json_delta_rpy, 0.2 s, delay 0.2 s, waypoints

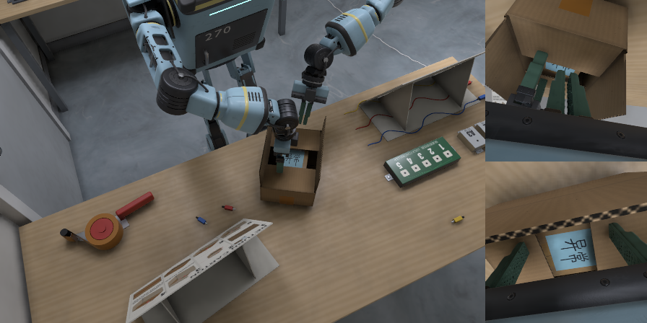R 507 -29 874, -1 0 -100, -80 60 0, 110. L 454 77 927, 40 -43 -81, 62 77 -11, 6. Base. Camera 1081 -407 1958, -48 20 -85, 45 89 -5

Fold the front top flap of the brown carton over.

{"right": {"position": {"x": 0.0, "y": 0.0, "z": -2.2}, "rotation": {"roll": 0.0, "pitch": 0.2, "yaw": -0.8}}, "left": {"position": {"x": 10.9, "y": 46.1, "z": 49.4}, "rotation": {"roll": 2.1, "pitch": 15.9, "yaw": -2.6}, "grip": 0.07}, "base": {"forward": 0.5, "left": -0.6, "turn_left": 0.0}}
